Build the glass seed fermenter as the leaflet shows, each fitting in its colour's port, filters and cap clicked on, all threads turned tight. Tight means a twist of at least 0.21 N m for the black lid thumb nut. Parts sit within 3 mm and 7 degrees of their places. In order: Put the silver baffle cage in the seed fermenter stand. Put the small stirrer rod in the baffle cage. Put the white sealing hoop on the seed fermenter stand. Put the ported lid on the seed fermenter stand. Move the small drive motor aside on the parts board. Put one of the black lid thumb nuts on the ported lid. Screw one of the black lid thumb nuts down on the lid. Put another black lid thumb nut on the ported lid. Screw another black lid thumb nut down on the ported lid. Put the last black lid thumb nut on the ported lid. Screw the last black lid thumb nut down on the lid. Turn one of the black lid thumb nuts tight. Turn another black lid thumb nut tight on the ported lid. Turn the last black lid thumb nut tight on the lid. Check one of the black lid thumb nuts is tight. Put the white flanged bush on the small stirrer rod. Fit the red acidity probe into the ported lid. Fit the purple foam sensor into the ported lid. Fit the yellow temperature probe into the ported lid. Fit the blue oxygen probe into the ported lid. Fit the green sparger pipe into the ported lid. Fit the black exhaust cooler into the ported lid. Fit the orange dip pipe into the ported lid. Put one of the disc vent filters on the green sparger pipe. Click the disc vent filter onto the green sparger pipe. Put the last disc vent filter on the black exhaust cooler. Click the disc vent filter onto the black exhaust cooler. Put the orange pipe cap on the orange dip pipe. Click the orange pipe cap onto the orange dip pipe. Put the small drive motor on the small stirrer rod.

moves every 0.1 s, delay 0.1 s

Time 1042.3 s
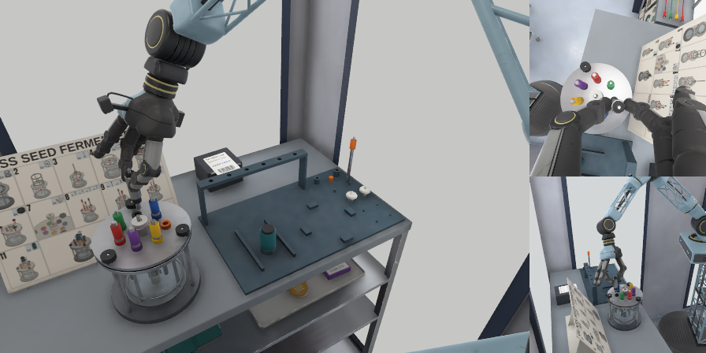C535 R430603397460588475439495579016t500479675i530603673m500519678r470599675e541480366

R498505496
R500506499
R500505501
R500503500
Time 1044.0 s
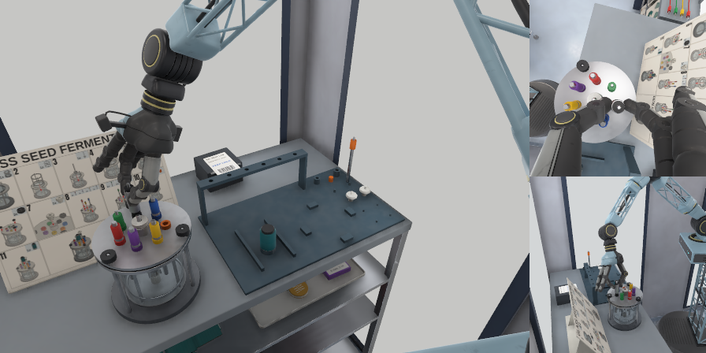C535 R429609395461589476439494579016t500479675i530603673m500519678r470599675e539482367

Rt500510496i500504498m500484494
Rt500503499i500501499m500494498
Rt500499500i500499500m500501500
Ri500499501
Rt500499500
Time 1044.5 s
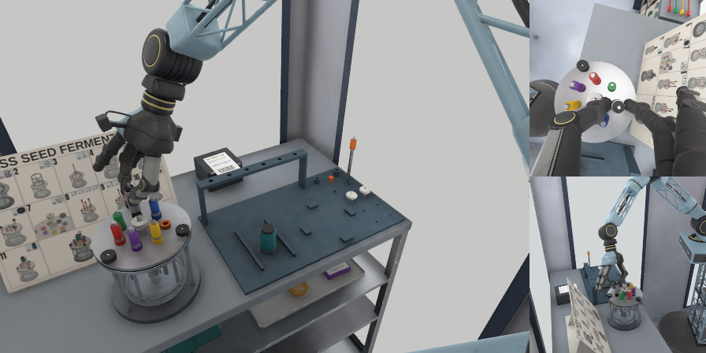C535 R429609395461589476439494579019t500478676i530603673m500520678r470599675e539482367

Rt500499500m500501500
Rt500497500i500502499m500503500r500503498
Rt500494500i500508495m500506500r500510494
Rt500494500i500514490r500515491
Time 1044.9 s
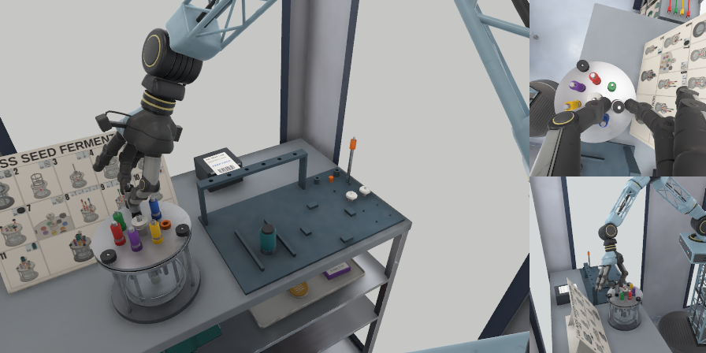C535 R429609395461589476439494579023t500476676i530605672m500522678r470600674e539482367

Rt500496500i500511492m500503500r500516490
Ri500507495r500513491
Ri500510492r500510491
Rr500508493
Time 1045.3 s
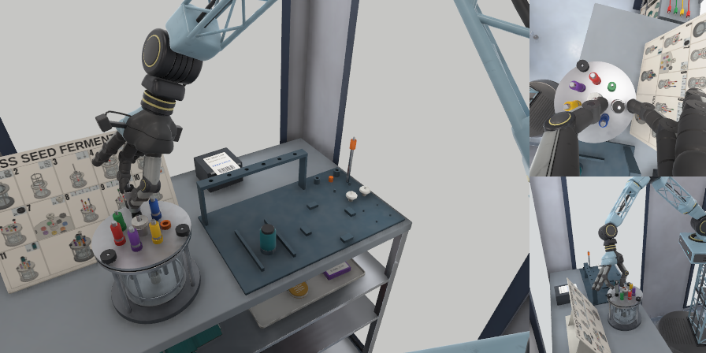C535 R429610395461589476439494579032t500471676i530617664m500526678r470619662e539482367

Ri500508493
hold
R501497500
R507486504i500503497
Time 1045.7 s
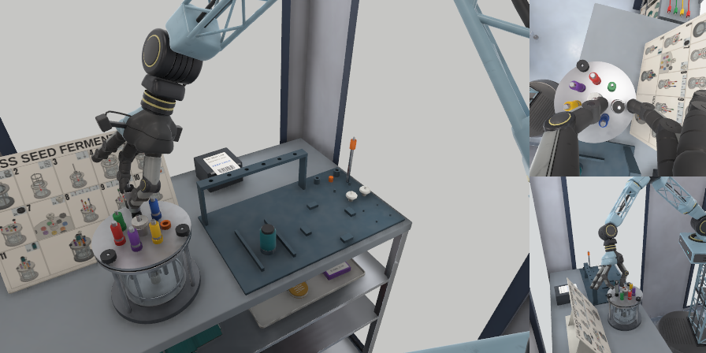C535 R429609395461589476439494579032t500471676i530622659m500526678r470624657e539482367

R515475509
R529476517502499498500i500503497e520487493
R540486523503499496500
R546496528504499494500i500504496
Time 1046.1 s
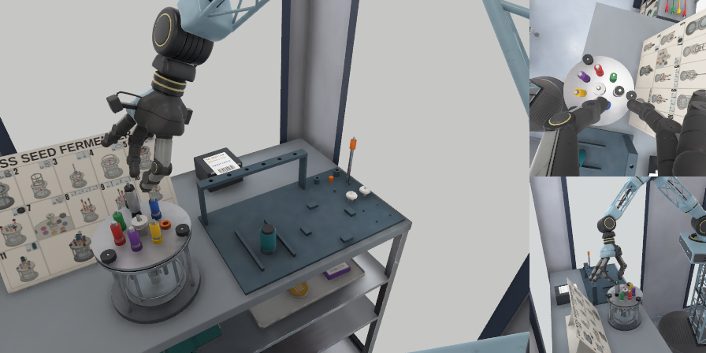C535 R437602400462590477438494579032t500471676i530622660m500526678r470624657e544478365

R548500529505499493500
R548501528505499493500
R548501529505499493500
R548501530505499493500i500503497
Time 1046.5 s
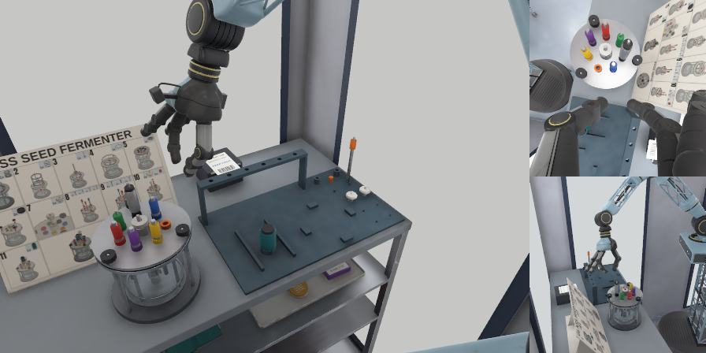C535 R456601412470594483437494578032t500471676i530622659m500526678r470624657e551474363

R548502529505499493500
R548502528505499493500
R548502529505499493500i500505496
R548501530506499493500
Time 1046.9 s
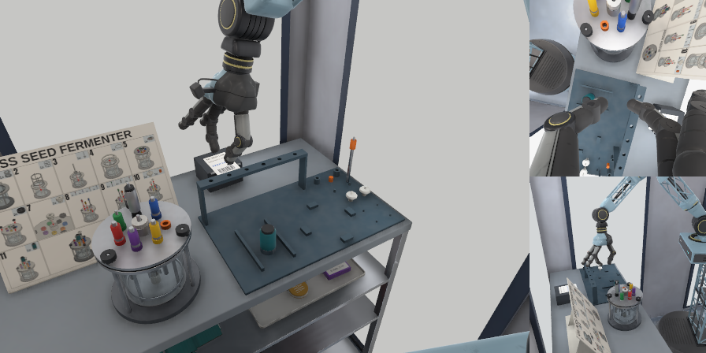C535 R479602426480597490435495576032t500471676i530622660m500526678r470624657e557472361

R548501529506499493500i500503497
R548501529506499493500
R548502529505499493500
R548502529505499493500e510501502
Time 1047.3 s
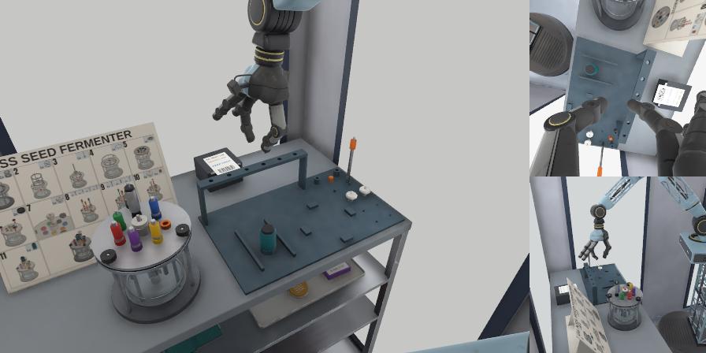C535 R496603437488599497434494575032t500471676i530625657m500526678r470624657e559471360

R548502528506499493500e510501502
R548502528506499493500
R548502529506499493500
R548502529506499493500
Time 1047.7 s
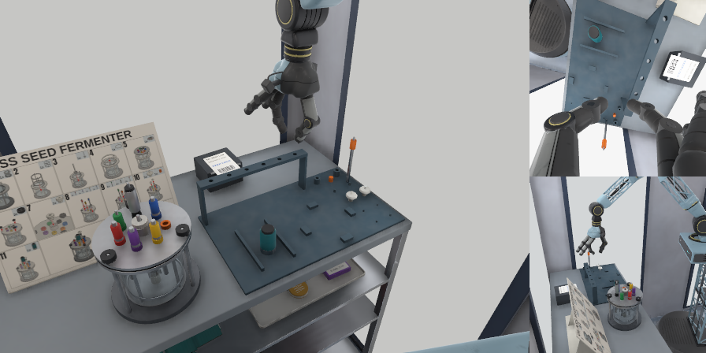C535 R515603449497600504433495574032t500471676i530625657m500526678r470624657e564472361

R548502529506499493500
R549501529506499493500
R548502529506499493500
R547502529506499494500
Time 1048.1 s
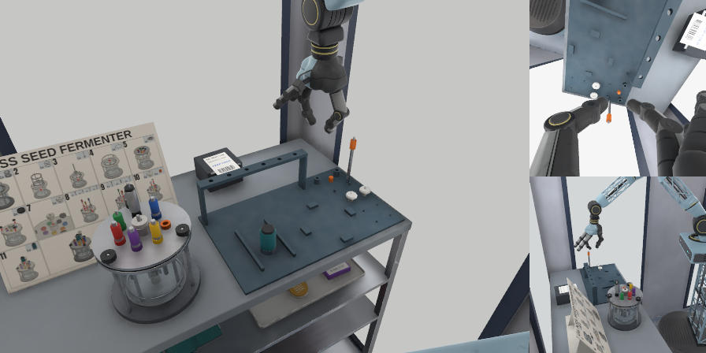C535 R535604461506599512431496572032t500471676i530625657m500526678r470624657e567473363

R547503528506499494500
R545509527505499494500
R539516525505500495500e508514512
R527526519503500496500
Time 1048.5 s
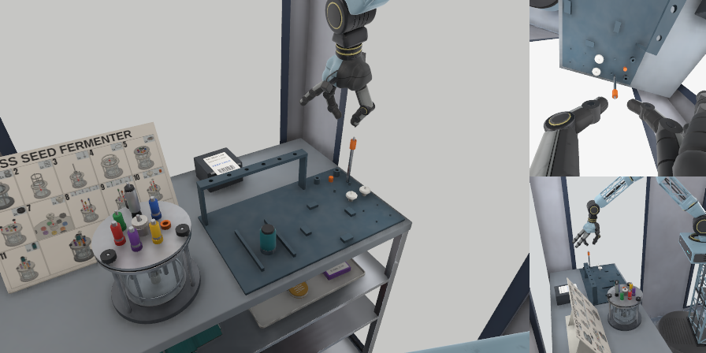C535 R556608474514597519430496571032t500471676i530625657m500526678r470624657e571478367

R515531512502500498500
R506528507
R502520504
R501512502
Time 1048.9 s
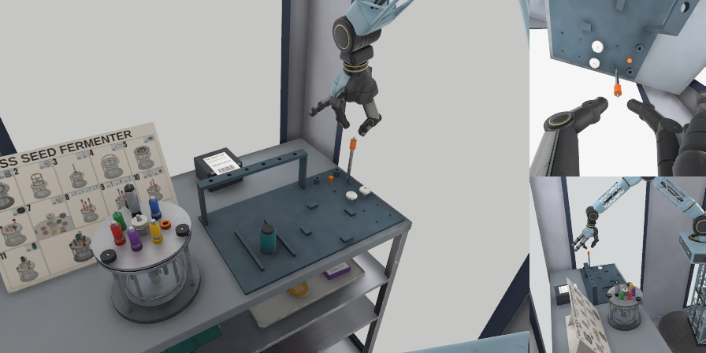C535 R560618478515597521430496571032t500471676i530625657m500526678r470624657e571485373

R501507501
R500504501
R500503500
hold
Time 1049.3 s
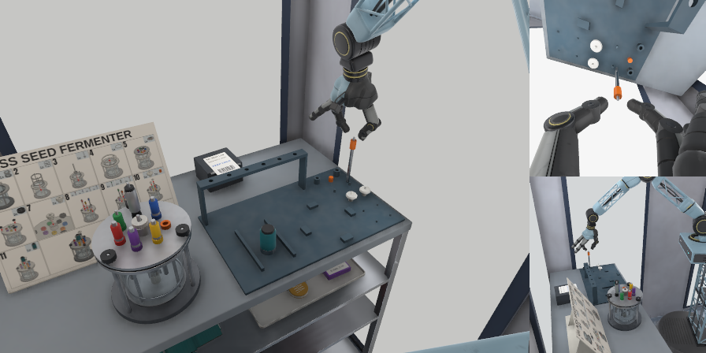C535 R561621479515597521430496571032t500471676i530625657m500526678r470624657e571486374

hold
hold
R502509502t500501500m500499500
R503518503t500503499i500499501m500495498r500499501
R504521504t500501500i500500501m500499500r500500499
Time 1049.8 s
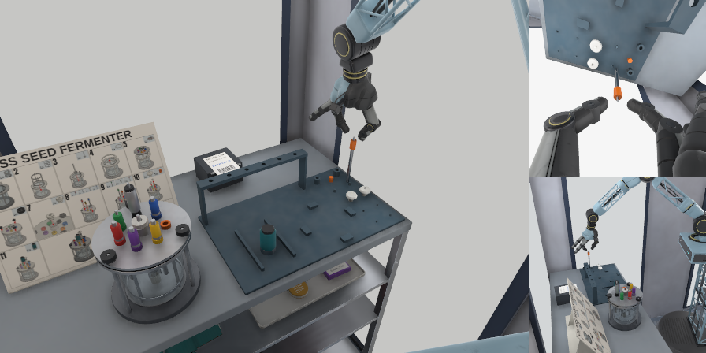C535 R561622479515597521430496571032t500471676i530625657m500526678r470624657e571486374

R503515503
R502509501r500501499
R501507501
R501504502i500501499
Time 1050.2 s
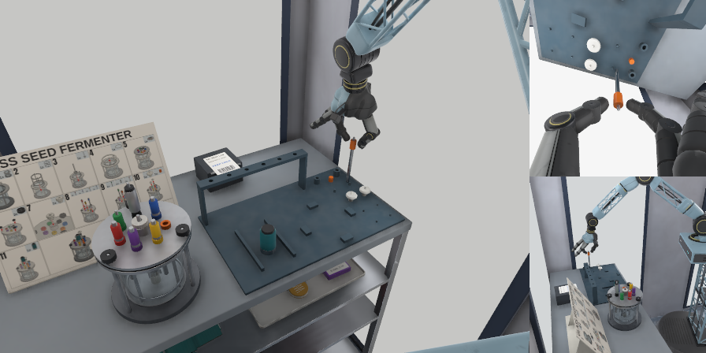C535 R562629480515597521430496571029t500472676i530624658m500525678r470625657e571491378

R501503501
hold
hold
hold
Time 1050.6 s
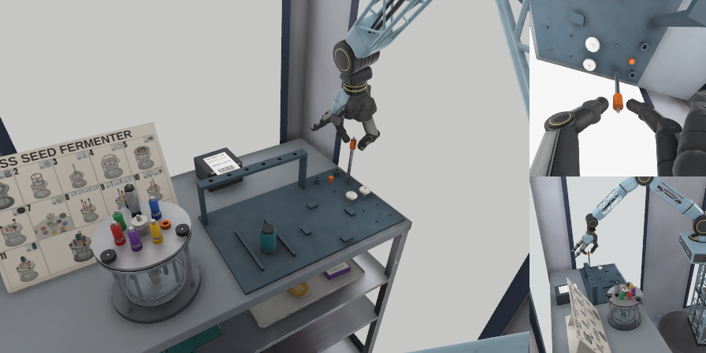C535 R562630481515597521430496571029t500472676i530624658m500525678r470625657e571492378

Rt500501500i500501499m500499500
Rt500504500m500495500
hold
Rt500504500m500495500
Rt500504500m500495500
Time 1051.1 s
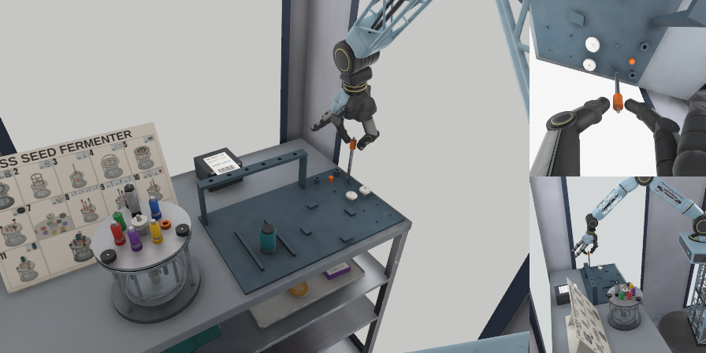C535 R562630481515597521430496571023t500475676i530623659m500521678r470625657e571492378

Rt500504500m500495500
Rt500504500m500495500
Rt500504500m500495500
Rt500502499m500496498
